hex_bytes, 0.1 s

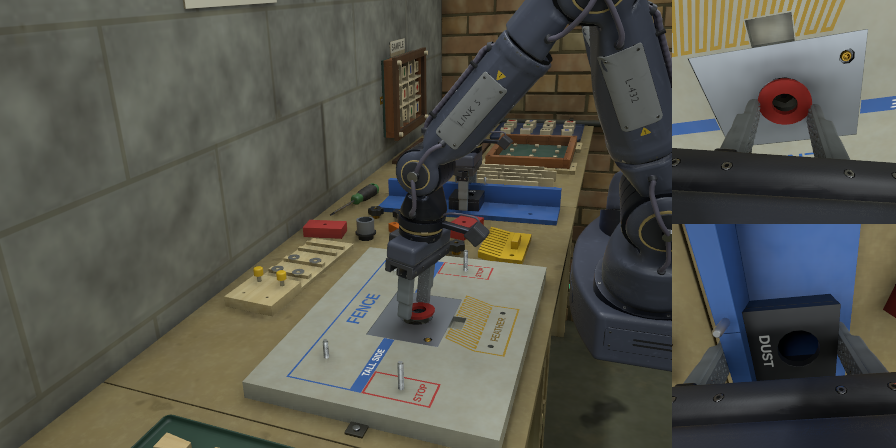R 290 476 1387, 0 100 0, -39 0 -92, 88. L 94 454 838, -8 99 7, -62 0 -79, 45. Base. Camera 503, -2 35 94, 100 6 0

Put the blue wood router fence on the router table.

8008008008008008004B17F07FB81F7F580B802ADB800800800
